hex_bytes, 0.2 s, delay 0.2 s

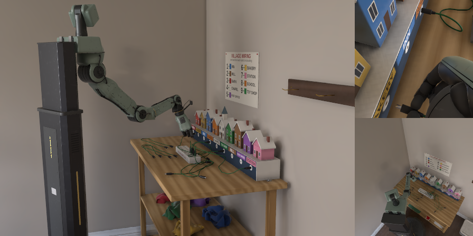R 86 562 2602, 30 80 53, 18 50 -85, 0, tips 23 42 129, 25 66 131, 8 54 75, -14 52 67. Base. Camera 613, 0 17 99, 100 2 0

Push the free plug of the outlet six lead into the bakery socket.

800800800800800800FFF7FF7DB81C7F581A81E800800800800800800800800800
